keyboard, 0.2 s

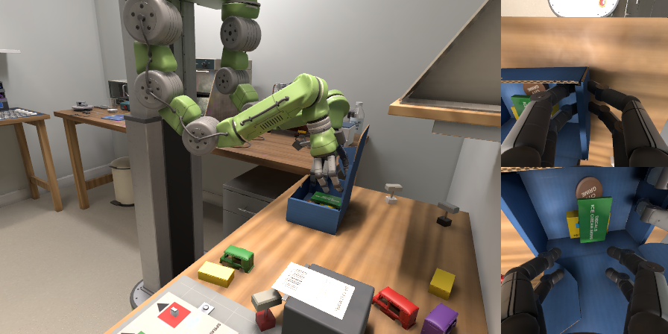R 245 302 735, 39 92 -7, 48 -14 87, 65, tips 18 -41 147, 18 40 146, -18 41 147, -18 -41 146. L 243 373 882, -7 99 -12, 51 14 85, 3, tips 18 9 145, 18 -10 146, -18 -8 146, -18 11 146. Base. Camera 1199, 1 34 94, 100 -3 0

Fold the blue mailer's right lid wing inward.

L> x3
